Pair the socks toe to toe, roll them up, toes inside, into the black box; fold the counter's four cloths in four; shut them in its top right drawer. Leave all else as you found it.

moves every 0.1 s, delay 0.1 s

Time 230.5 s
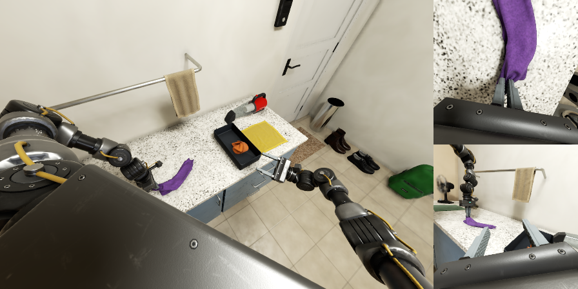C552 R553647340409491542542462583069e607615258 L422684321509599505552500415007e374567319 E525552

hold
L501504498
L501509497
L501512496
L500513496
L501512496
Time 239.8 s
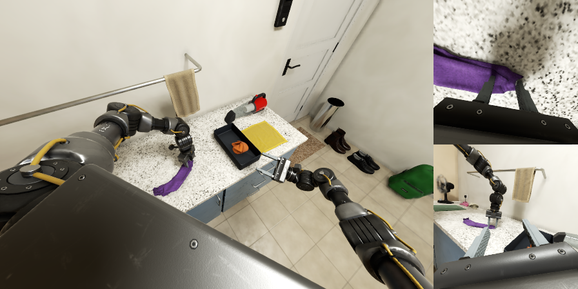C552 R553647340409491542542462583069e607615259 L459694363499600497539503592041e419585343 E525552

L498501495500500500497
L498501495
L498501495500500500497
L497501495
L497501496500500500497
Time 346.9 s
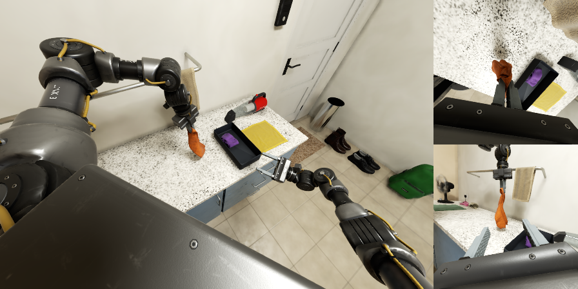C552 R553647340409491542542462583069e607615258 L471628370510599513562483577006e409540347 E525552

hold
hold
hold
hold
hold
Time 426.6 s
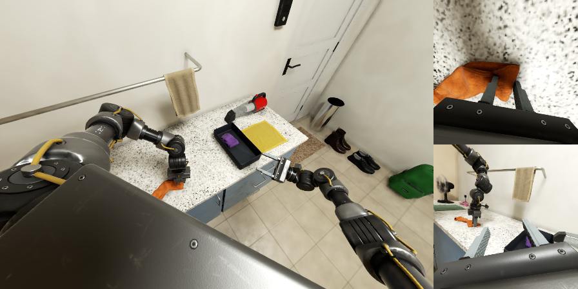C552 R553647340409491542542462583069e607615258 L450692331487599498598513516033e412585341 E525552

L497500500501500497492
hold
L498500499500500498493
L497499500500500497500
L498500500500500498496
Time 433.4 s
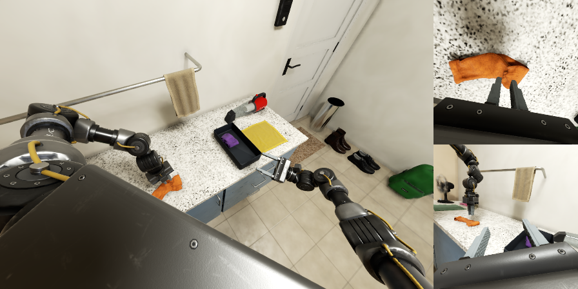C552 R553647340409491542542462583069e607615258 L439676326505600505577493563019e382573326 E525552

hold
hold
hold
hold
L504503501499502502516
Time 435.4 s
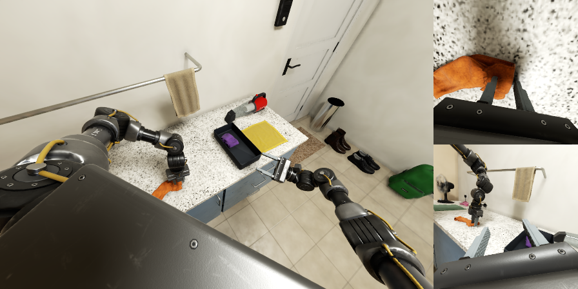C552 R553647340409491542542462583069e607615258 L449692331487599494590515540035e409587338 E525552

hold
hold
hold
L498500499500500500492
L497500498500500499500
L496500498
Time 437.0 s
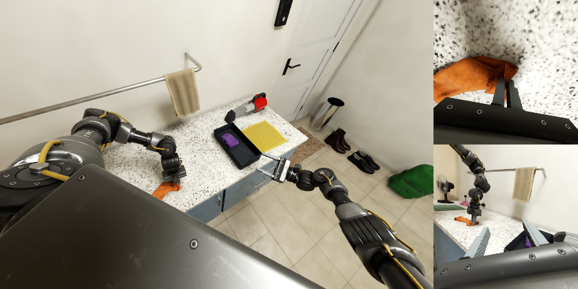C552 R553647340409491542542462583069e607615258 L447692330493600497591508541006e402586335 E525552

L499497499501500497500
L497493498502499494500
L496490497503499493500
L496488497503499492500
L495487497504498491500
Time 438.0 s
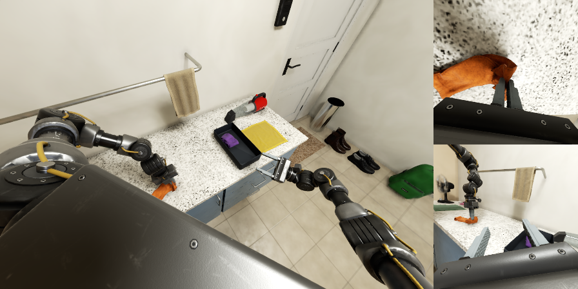C552 R553647340409491541542462583069e607615258 L442683327515599508587483546006e381576323 E525552

L497495499502498496500
hold
hold
hold
hold
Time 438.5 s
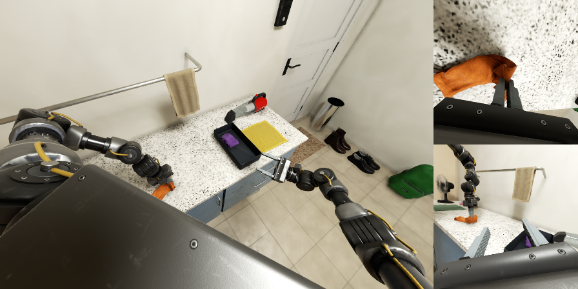C552 R553647340409491542542462583069e607615258 L441681327520597511585477548006e376573319 E525552

hold
hold
hold
L498501498502499496500
L496501497505497493500
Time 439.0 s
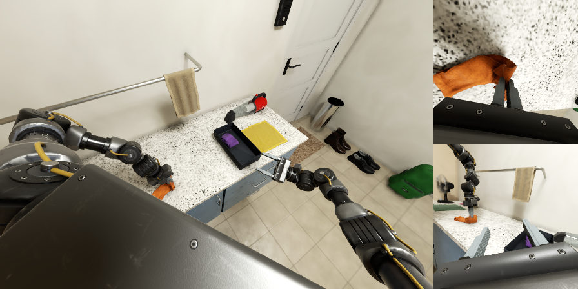C552 R553647340409491542542462583069e607615258 L441681327521597512584476548006e376573319 E525552

L493501496506496492500
L493501496506496491500
L493502496506495490500
L493502496507495489500
L492502496508495488500
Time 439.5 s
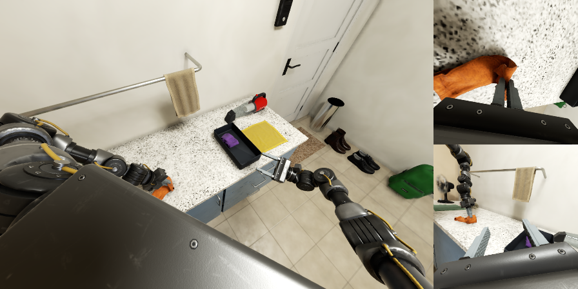C552 R553647340409491541542462583069e607615258 L438682325535591523575458551006e370572312 E525552

L491502495509494488500
L492503495509494488500
L493505495510494488500
L494506495510494489500
L494505495509494490500e505524493
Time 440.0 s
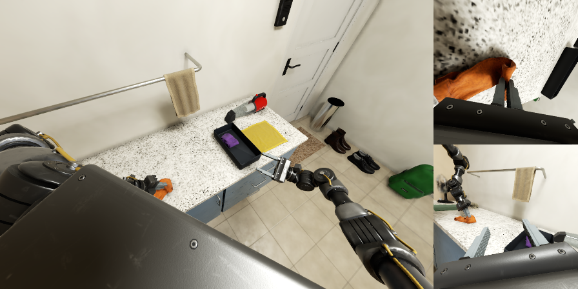C552 R553647340409491541542462583069e607615258 L433684322549577541559436549006e368576305 E525552

L495505496508495491500
L497506497507496492500
L497507497506496493500
L498507497505496494500
L499504498503498497500
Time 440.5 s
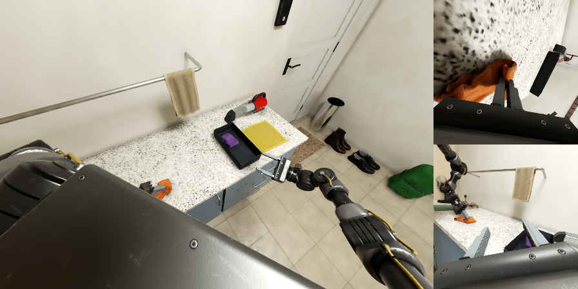C552 R553647340409491542542462583069e607615258 L431687320556563554545422544006e370588301 E525552

hold
L500500501
hold
L500500500501500500511
L499499499
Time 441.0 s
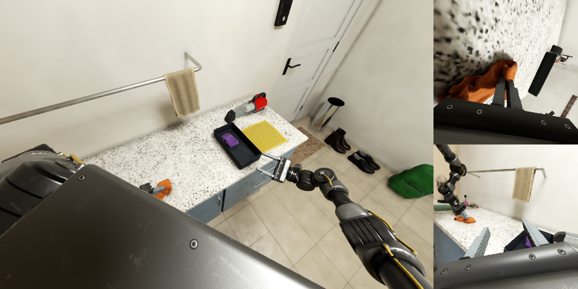C552 R553647340409491542542462583069e607615258 L431687320556561556543421543006e371591300 E525552

hold
L498499498
L498499498
hold
hold
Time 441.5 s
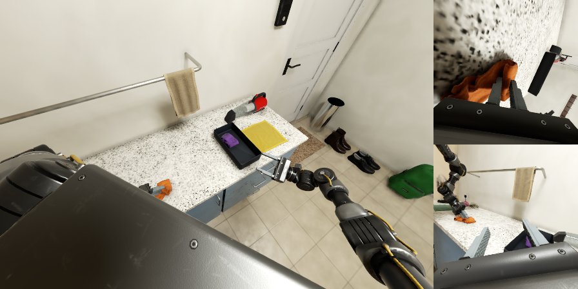C552 R553647340409491542542462583069e607615258 L430687320556560557543420542017e371591299 E525552

L496497496
L492494492
L490493490499500501500
L491492490498500501500
L492490490496500503500
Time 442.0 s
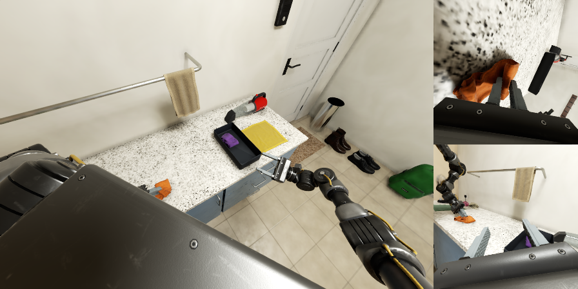C552 R553647340409491542542462583069e607615258 L427685316555562556544421543017e369589298 E525552

L492489492494500506500
L496489496491500510500
L500490500488500512500
L502490502487500512500
L503489502486500513500
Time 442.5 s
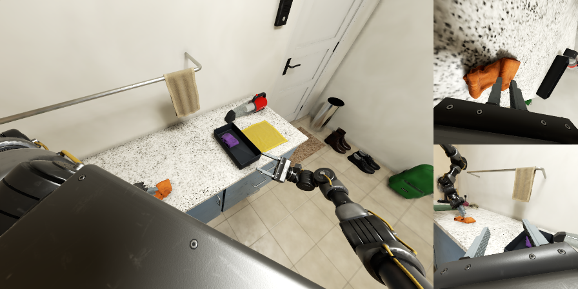C552 R553647340409491542542462583069e607615258 L425679314545577545554436555017e365576301 E525552

L503490502486500513500
L504491503487500513500
L507495506487500513500
L510499510487500513500
L510501512488500512500
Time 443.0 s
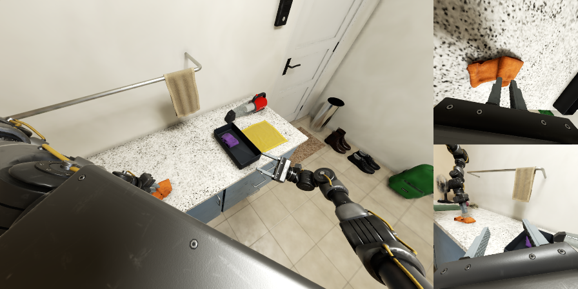C552 R553647340409491542542462583069e607615258 L427675316525594525566465567017e364564305 E525552

L509501511488500511500
L509501509489500511500
L509500509490500510500e528515531
L508500509491500510500
L507501508492500509500
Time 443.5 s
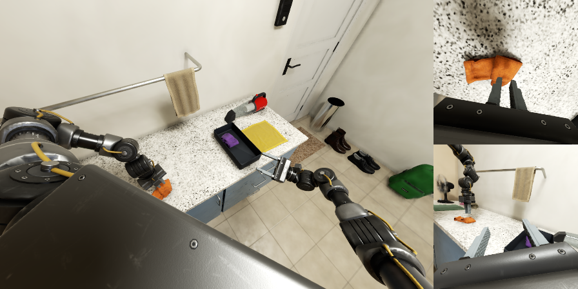C552 R553647340409491542542462583069e607615258 L432675321506600506570491570017e373570317 E525552

L505501504494500506500
hold
hold
hold
L501504501499503502522
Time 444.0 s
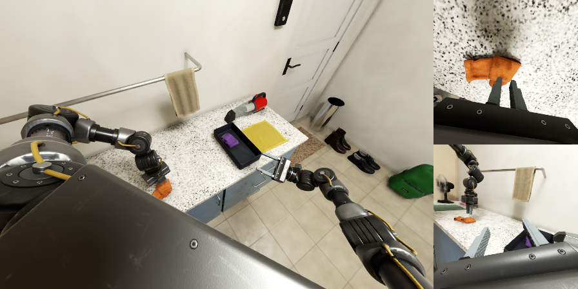C552 R553647340409491542542462583069e607615258 L433675323499600500571501571017e381573324 E525552

L503508502497507503500
L504510503496510504500
L504511503496511505500
L504512502496512506500
L504513502496513506500
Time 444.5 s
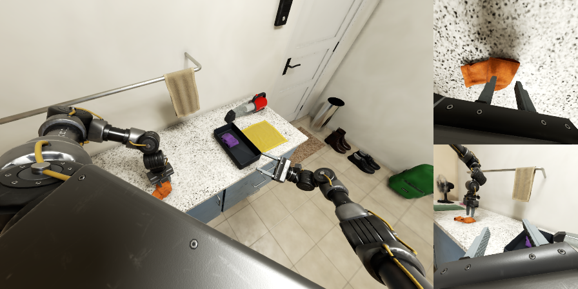C552 R553647340409491542542462583069e607615258 L435680324492600494580509559039e387577328 E525552

L503514502497511505500
L502515501498507504500
L501516500499503502500
L500515500
L499513500
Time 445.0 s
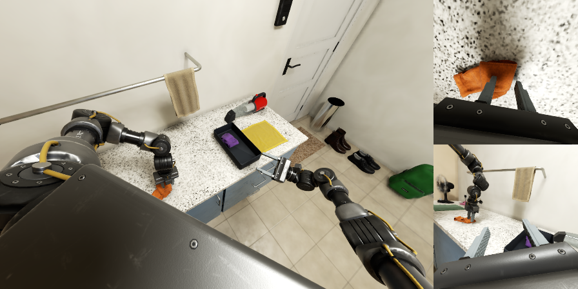C552 R553647340409491542542462583069e607615258 L436688324485598492587517547039e396584332 E525552

L500511500
L500507500
hold
hold
hold
hold
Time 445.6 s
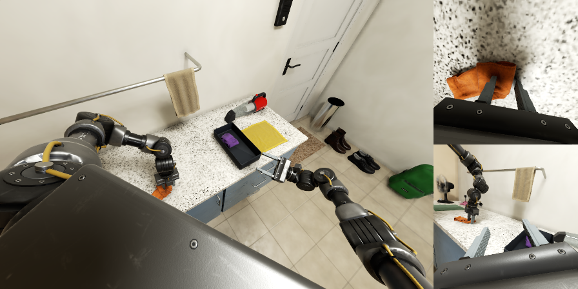C552 R553647340409491542542462583069e607615258 L436692325485598492587518547039e397586332 E525552

hold
L498500499500500500492
L496499498
L495499498501500498500
L496500498
L497500498502500497492
L498500498502500497500
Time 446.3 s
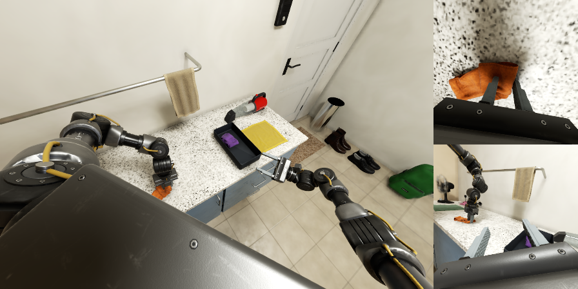C552 R553647340409491541542462583069e607615258 L434691324486599492587516547031e395585331 E525552

L499500499501500497492
L498500499501500497500
L498500499501500497493
L498500499502500497500
L499500500501500498496
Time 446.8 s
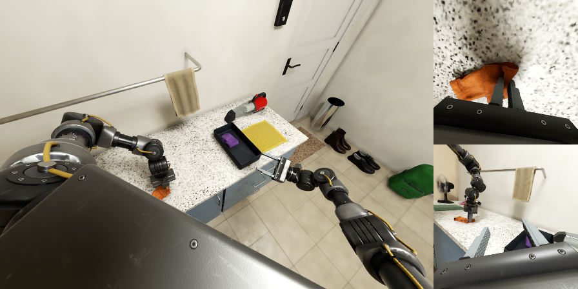C552 R553647340409491542542462583069e607615258 L433691323491599495588511547010e390584328 E525552

hold
L501501500500500500500
hold
L500500500500500500497
L499497499502499497500
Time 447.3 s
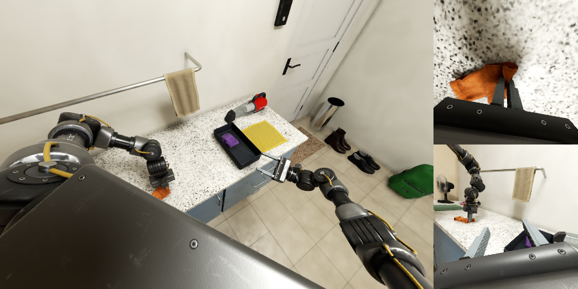C552 R553647340409491542542462583069e607615258 L433691323492600496588509547008e389583327 E525552

L498493498503498494500
L497491497504498493500
L497489497504498493500
L496489497504497492500
L496489497505496491500
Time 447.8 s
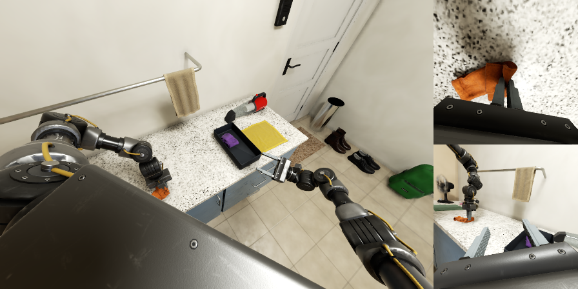C552 R553647340409491541542462583069e607615258 L432687322501600501587499550007e382579323 E525552

L495489495505496491500
L494489494506495492500
L492490493506494491500
L492490492506494490500
L492493491507494489500
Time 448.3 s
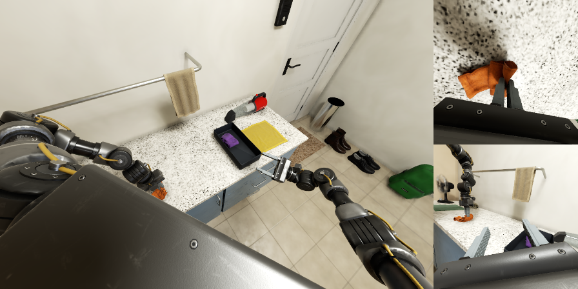C552 R553647340409491541542462583069e607615258 L429682319515598511581481556007e370570312 E525552

L493496491509494489500
L492500491510494488500
L492501491511493488500
L492502491511493488500
L492502491511494488500
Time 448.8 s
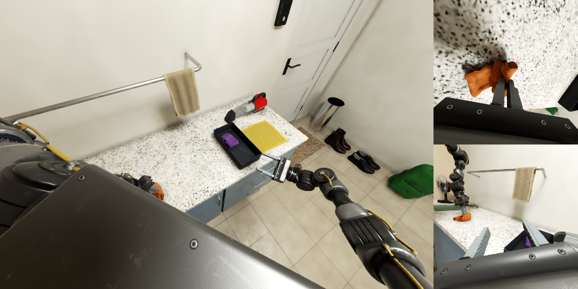C552 R553647340409491541542462583069e607615258 L425680315532590529568457560007e364567304 E525552

L493503492511495489500
L494505492510495490500
L495506492510495490500
L495507493510496491500
L496507494509496492500e508530490
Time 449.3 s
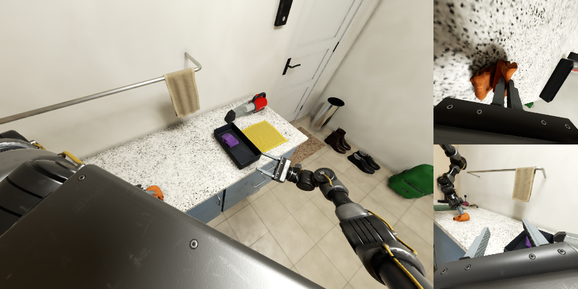C552 R553647340409491542542462583069e607615258 L421682311544576548552435556007e365578299 E525552

L497507495508496493500
L498507496508496493500
L498507496507497494500
L499504498504498497500
hold
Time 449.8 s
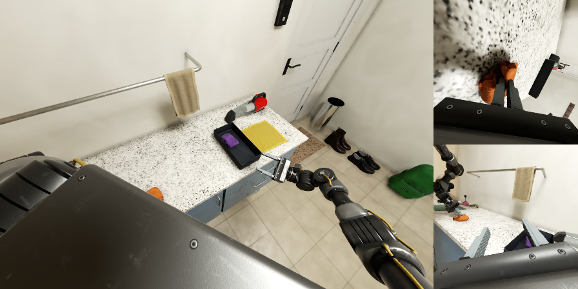C552 R553647340409491542542462583069e607615258 L419686308550562561539421548007e368592293 E525552

L500501500
hold
hold
hold
hold
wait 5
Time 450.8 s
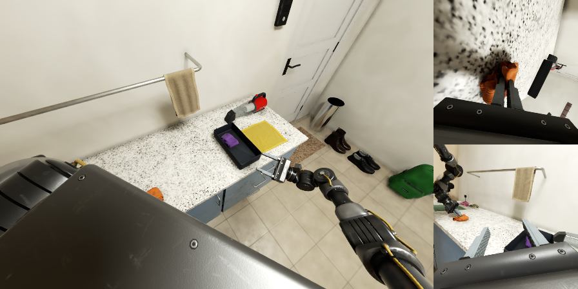C552 R553647340409491542542462583069e607615258 L419686308550561562538421547007e369593292 E525552

hold
L500499499500500500511e498499496
L499499498e496498494
L499499498e496498494
L499498498
hold
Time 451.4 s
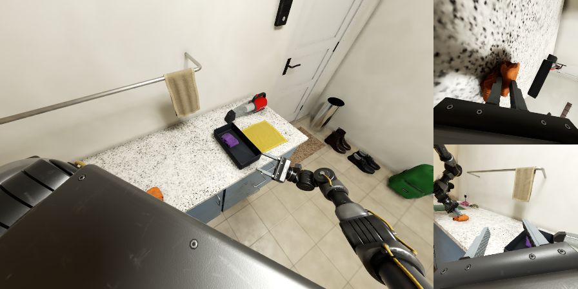C552 R553647340409491542542462583069e607615258 L419686307550561562538421547018e368592290 E525552

hold
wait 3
L497497496499500500500
L493494491498500501500
L491491489497500503500
L491490490495500505500
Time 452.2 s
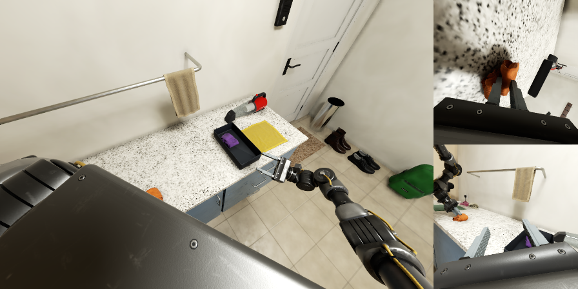C552 R553647340409491542542462583069e607615258 L417684305549562561539422548018e366590290 E525552

L493489491492500507500
L494488493490500508500
L498488497487500510500
L501488501486500511500
L503488503485500512500
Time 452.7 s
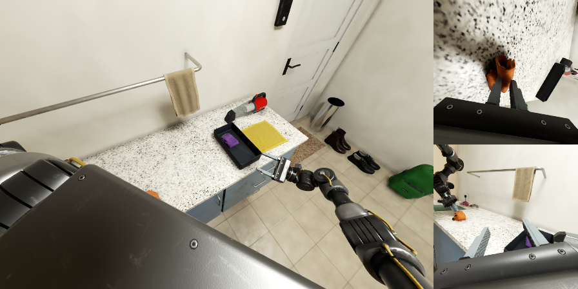C552 R553647340409491542542462583069e607615258 L414679301540577550548436560018e362577294 E525552

L503488503484500512500
L506492505484500512500
L508496508485500512500
L509499511486501511500
L509500512486501510500
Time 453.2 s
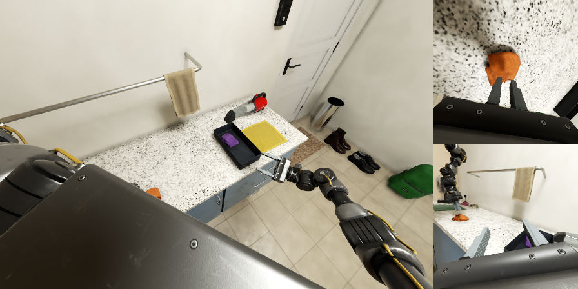C552 R553647340409491542542462583069e607615258 L416674304521594527559466574018e361561300 E525552

L507500512487500510500
L507500511488499510500
L507500511489499509500
L506501510491500508500
L504501506494500506500
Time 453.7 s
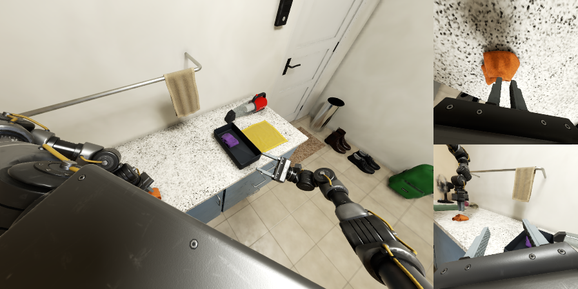C552 R553647340409491542542462583069e607615258 L421674309505600505563493578018e366565308 E525552

hold
hold
hold
L500505500498502502540
L500509500496504503540
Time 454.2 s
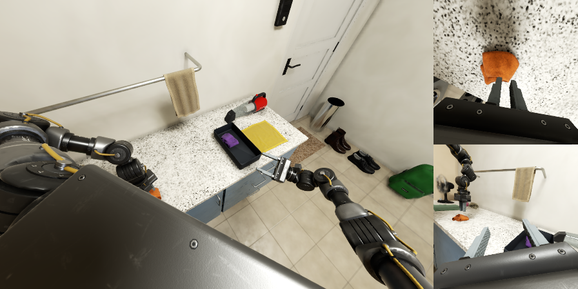C552 R553647340409491542542462583069e607615258 L422674311500600500563500578018e369569312 E525552

L501512500495505504540
L501513500495505505533
L500514500495506506500
L499515500494506506500
L500516499496505504500
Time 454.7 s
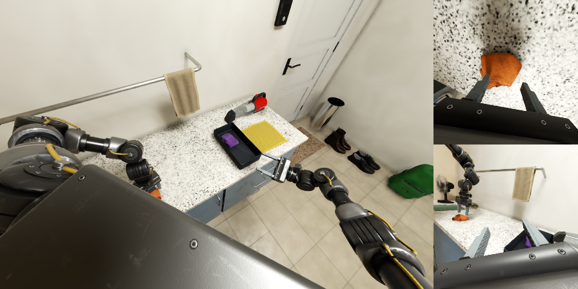C552 R553647340409491542542462583069e607615258 L422680311492599492569512571066e376577317 E525552

L500516500498503502500
L499515500499501501500
L500514499
L500513499
L500511500
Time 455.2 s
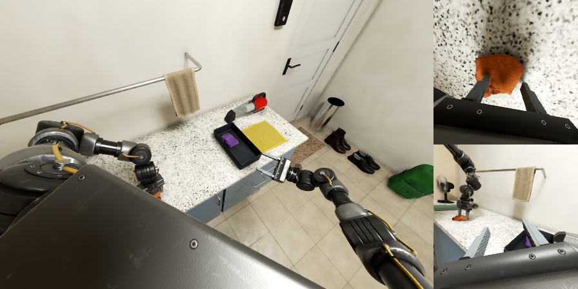C552 R553647340409491542542462583069e607615258 L421688311487598488572518567066e380584318 E525552

hold
L500502500
hold
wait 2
L497499497500500500492
L494498494
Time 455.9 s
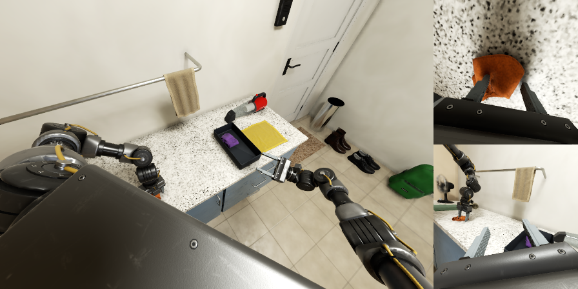C552 R553647340409491542542462583069e607615258 L421691311487598488572518567066e381585318 E525552

L492498492
L492498493
L494498495501500499492
L496499496502500498500
L498499497503500497492
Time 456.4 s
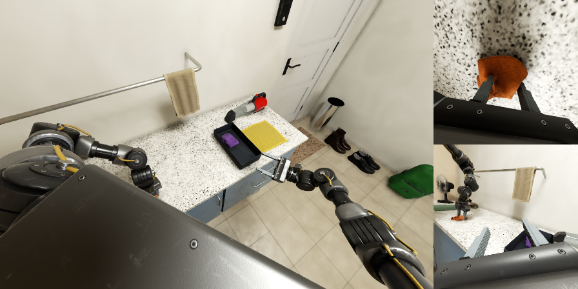C552 R553647340409491542542462583069e607615258 L418690308488599489572517568050e378583316 E525552

L497499497503500497500
L497500497503500497492
L498500498503500497500
L499499499502500498492
hold
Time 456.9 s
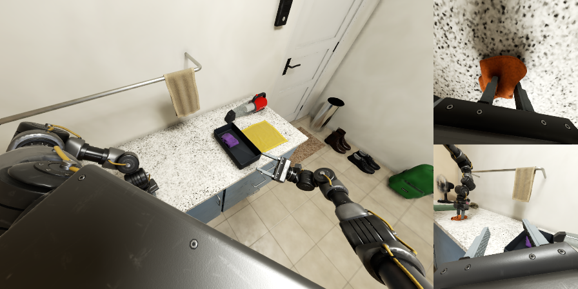C552 R553647340409491541542462583069e607615258 L416690306493600494572510568028e374580313 E525552

L500500500500500500492
hold
L500501500500500500492
hold
L500500500500500500495
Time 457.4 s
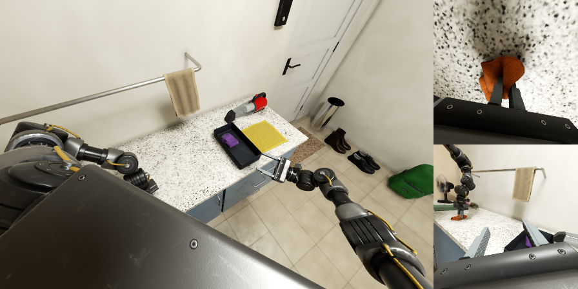C552 R553647340409491542542462583069e607615258 L416690306493600494573509568013e373579312 E525552

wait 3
L500501500500500500496
hold
hold
L500500500
L500497500501500499500
L500491500503500496500
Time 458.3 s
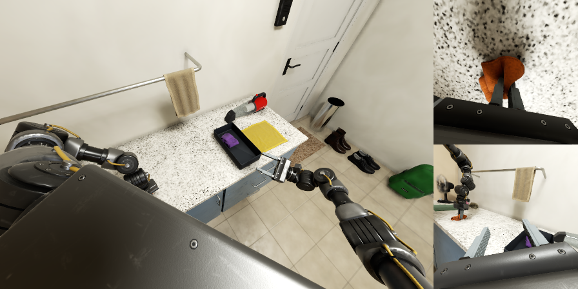C552 R553647340409491542542462583069e607615258 L416690306493600494573509568011e373579312 E525552

L500485500505500494500
L501481500506500493500
L502478501506500493500
L504476502505500494500
L505475503504500496500
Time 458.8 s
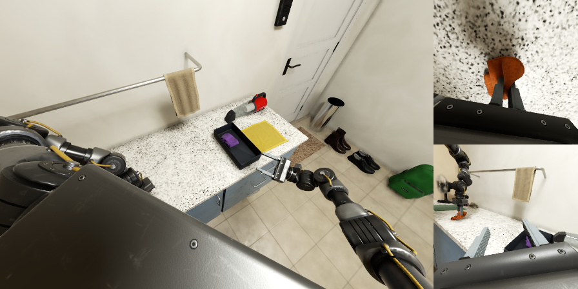C552 R553647340409491541542462583069e607615258 L417682307502600502573497568011e367570308 E525552

L505475504503500497500
L505476505502500497500
L504477504502500498500
L504479504502500498500
L504482503501500498500
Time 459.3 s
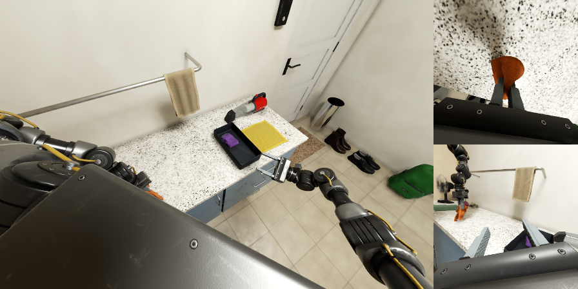C552 R553647340409491542542462583069e607615258 L419669309508599508572489568011e363559305 E525552

L503486503
L502492501
hold
L500500500
hold
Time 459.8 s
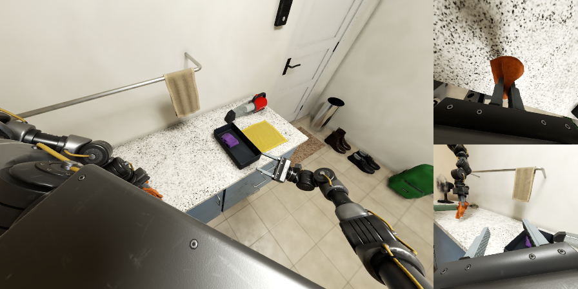C552 R553647340409491542542462583069e607615258 L420663310509599509572487568011e362555304 E525552

L500500500501500499500
hold
hold
hold
hold
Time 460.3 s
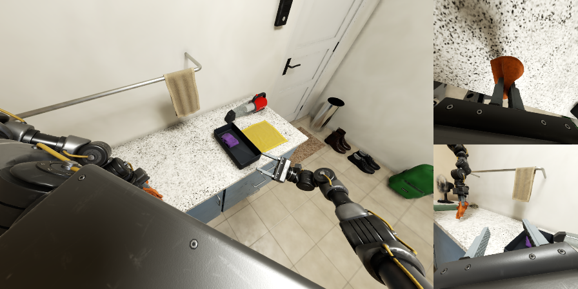C552 R553647340409491542542462583069e607615258 L420663310510599509572486568011e362555303 E525552

hold
hold
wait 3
L502499501500501500500
L510495506501505501500
L518490512502509501500
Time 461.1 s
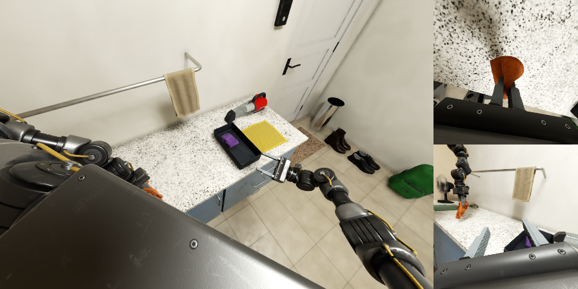C552 R553647340409491542542462583069e607615258 L421663310510599509573486567011e362555304 E525552

L522488516502512501500
L524487517502513502500
L525487517503513502500
L525487518503513502500e519516524
L526486518502514501500
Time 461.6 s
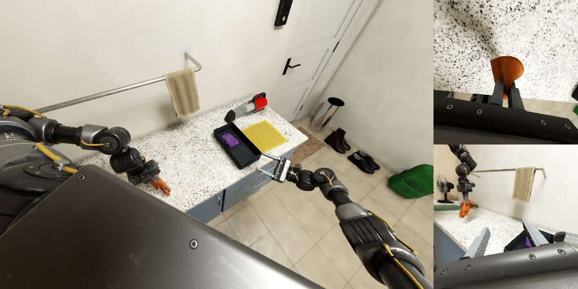C552 R553647340409491542542462583069e607615258 L433656318510599512586486548010e367563311 E525552

L528485519503515501500
L531485520503516502500e530511532
L533485522503516502500e536503536
L536487523502517503500e539496538
L539488523502518503500e543489538
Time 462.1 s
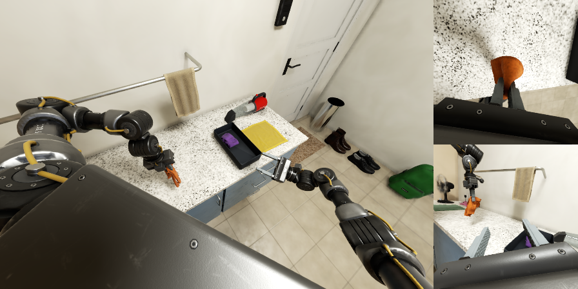C552 R553647340409491542542462583069e607615258 L449648330511599513597487521010e381568327 E525552

L541488524502519503500e545482537
L542487526502519502500e545477532
L543486526502519502500e546473528
L544487526502520502500e546468525
L543487526502520503500e544472521
